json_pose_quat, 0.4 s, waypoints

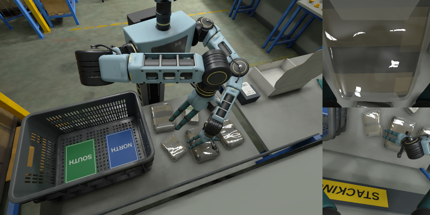R 449 -101 487, 0 0 -100, 0 100 0, 112, tips 19 -94 113, 19 94 113, -19 94 113, -19 -94 113. L 482 44 59, 0 -1 -100, -26 -97 1, 112, tips 19 93 114, 19 -93 114, -19 -93 114, -19 93 115. Base. Camera 618 -361 966, -45 29 -84, 52 85 2
{"right": {"position": [0.449, -0.101, 0.487], "rotation": [0.001, 0.000, -1.000, 0.000], "gripper": 0.112, "thumb": [0.019, -0.094, 0.113], "index": [0.019, 0.094, 0.113], "middle": [-0.019, 0.094, 0.113], "ring": [-0.019, -0.094, 0.113]}, "left": {"position": [0.482, 0.044, 0.059], "rotation": [0.004, 0.991, -0.132, 0.002], "gripper": 0.112, "thumb": [0.019, 0.093, 0.114], "index": [0.019, -0.093, 0.114], "middle": [-0.019, -0.093, 0.114], "ring": [-0.019, 0.093, 0.115]}, "base": [0.000, 0.000, 0.000]}

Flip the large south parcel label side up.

{"right": {"rotation": [0.001, 0.000, -1.000, 0.001]}, "left": {"position": [0.483, 0.045, 0.114], "rotation": [0.004, 0.991, -0.132, 0.001], "thumb": [0.019, 0.094, 0.112], "index": [0.019, -0.094, 0.113], "middle": [-0.019, -0.094, 0.113], "ring": [-0.019, 0.094, 0.113]}}
